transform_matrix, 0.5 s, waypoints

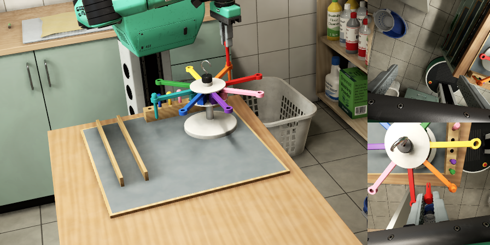R 514 43 1123, 0 0 -100, -100 -2 0, 16. L 569 349 1238, 0 0 -100, 0 -100 0, 110. Base. Camera 2109 -819 1794, -81 35 -46, 44 89 -9
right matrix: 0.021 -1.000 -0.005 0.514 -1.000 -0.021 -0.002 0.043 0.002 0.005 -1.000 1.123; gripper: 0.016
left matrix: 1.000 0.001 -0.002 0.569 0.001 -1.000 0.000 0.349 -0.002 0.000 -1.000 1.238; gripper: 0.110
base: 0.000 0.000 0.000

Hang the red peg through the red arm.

right matrix: 0.020 -1.000 0.003 0.554 -1.000 -0.020 0.003 0.114 -0.003 -0.004 -1.000 1.110; gripper: 0.000
left matrix: 1.000 0.001 -0.001 0.569 0.001 -1.000 0.000 0.349 -0.001 0.000 -1.000 1.238
